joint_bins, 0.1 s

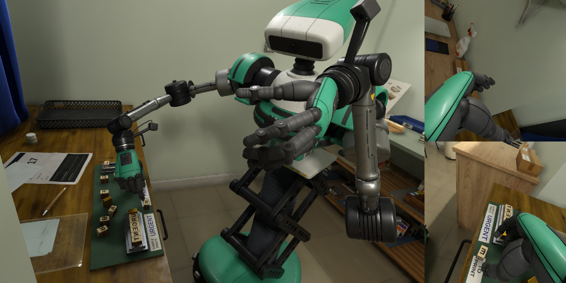R joints 65 49 -65 80 105 -65 -37, 521 -169 830, -27 14 -95, 47 88 -1, 33, tips 15 13 124, 15 79 125, 6 44 74, -10 40 66, -21 39 59. L joints 57 31 -3 122 30 -96 110, 569 236 1246, 72 -64 -26, -59 -77 25, 96, tips 15 12 123, 21 -106 124, 4 -106 125, -13 -107 122, -28 -104 102. Torso joints 234. Base. Camera 825 443 1364, -62 -65 -45, -76 64 12

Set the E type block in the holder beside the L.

128 128 128 128 128 128 128 88 128 128 128 128 128 128 128 128 128 128 128 128 128 128 128 128 128 128 128 128 128 128 255 128 128 128 128 128 128 128 128 128 128 128 128 128 128 128 128 128 128 128
